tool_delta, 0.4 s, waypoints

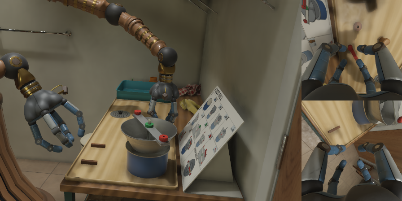R -241 392 748, 60 79 -12, 20 -29 -93, 59, tips 0 -40 179, 40 0 179, 0 39 179, -39 -1 179. L 78 434 1068, -1 100 0, -74 0 -68, 54, tips 0 37 179, 36 0 179, 0 -37 179, -36 0 179. Base. Camera 1337, 2 31 95, 100 -6 0

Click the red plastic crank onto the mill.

R491494503500502500501t500500500i499499500m500499500r500500500 L499490555500501452501t500499500i500500500m501501500r500500500 B500500500
